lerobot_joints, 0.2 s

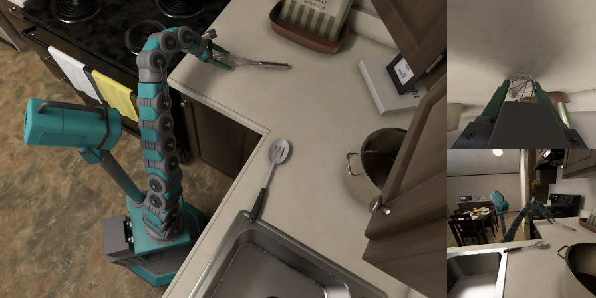R joints -40 10 -14 3 -18 36 -116, 455 468 939, 73 -3 -69, 16 98 13, 53. Torso joints 198. Camera 240 -348 1961, 10 40 -91, 97 -24 0
{"j1.pos": -40.4, "j2.pos": 10.2, "j3.pos": -13.8, "j4.pos": 3.3, "j5.pos": -17.7, "j6.pos": 36.0, "j7.pos": -116.1, "grip.pos": 66, "t1.pos": 197.5}

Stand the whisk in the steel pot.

{"j1.pos": -40.4, "j2.pos": 9.8, "j3.pos": -13.7, "j4.pos": 3.7, "j5.pos": -17.3, "j6.pos": 35.3, "j7.pos": -114.2, "grip.pos": 54, "t1.pos": 197.6}
